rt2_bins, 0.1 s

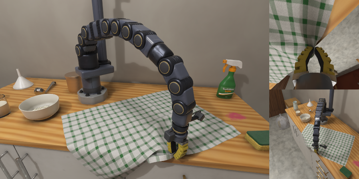R 546 49 928, 0 0 -100, 98 -19 0, 2. Camera 713 -247 1297, -71 55 -43, 61 79 0

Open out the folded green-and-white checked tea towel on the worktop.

0 128 128 128 128 128 128 240
